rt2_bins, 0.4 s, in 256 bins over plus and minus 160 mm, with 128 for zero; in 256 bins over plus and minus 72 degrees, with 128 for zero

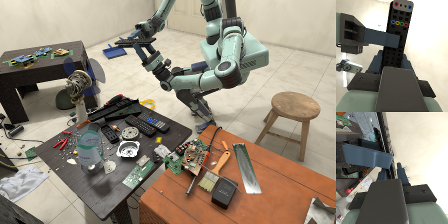R 415 228 731, 56 83 -6, 17 -4 98, 28. L 382 256 731, 51 -25 82, 56 82 -10, 51. Camera 332 1212 1091, -5 -78 -63, -99 10 -5

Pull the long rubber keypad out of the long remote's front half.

0 155 109 122 132 124 127 178 128 128 128 128 128 128 133
